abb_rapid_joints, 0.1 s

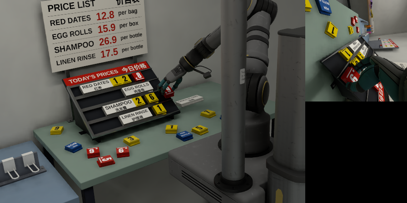R joints 63 41 48 100 28 42 -147, 538 -67 104, 57 1 -82, -1 100 1, 35, tips 13 15 104, 18 62 105, 4 63 105. Torso joints 512. Base. Camera -639 706 574, 81 -48 -34, -53 -84 -7
MoveAbsJ [62.6,40.9,48.5,100.0,28.3,42.2,-147.4], vmax, fine, tool0;
g_MoveTo 35.0;
Set_thumb [12.9,15.1,104.4];
Set_index [18.1,62.3,105.2];
Set_middle [3.7,63.0,105.3];
Set_torso [512.4];
Set_base [0.0,0.0,0.0];

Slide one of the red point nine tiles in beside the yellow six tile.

MoveAbsJ [62.3,41.4,48.2,99.7,28.2,41.8,-147.5], vmax, fine, tool0;
g_MoveTo 20.1;
Set_thumb [14.9,30.1,101.4];
Set_index [17.7,52.0,103.3];
Set_middle [3.7,56.9,103.9];
